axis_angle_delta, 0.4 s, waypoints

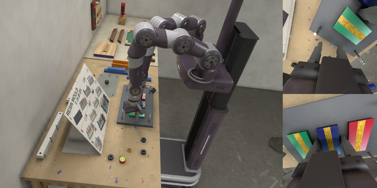R 356 87 33, 0 -1 -100, 0 -100 1, 68. L 378 248 59, 0 0 -100, -91 -41 0, 48. Base. Camera 373 1103 922, -3 -78 -62, -99 -5 11

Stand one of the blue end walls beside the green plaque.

right position: 0.0 -0.5 1.7; rotation: 0.69 -0.72 -0.05 0.1
left position: 0.0 -0.1 0.0
base: 0.0 0.0 0.0
